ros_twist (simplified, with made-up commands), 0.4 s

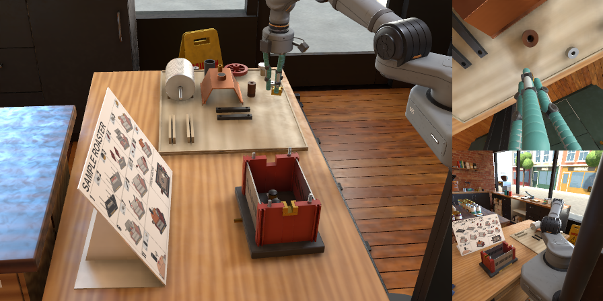R 390 -543 64, 0 0 -100, 18 -98 0, 23. Base. Camera 742 1085 877, -10 -83 -54, -99 11 2

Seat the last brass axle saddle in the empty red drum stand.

twist: {linear: {x: 0.011, y: 0.032, z: 0.067}, angular: {x: 0.00, y: 0.00, z: 0.00}}
gripper: {position: 0.015}
cmd_vel: {linear: {x: 0.000, y: 0.000}, angular: {z: 0.000}}
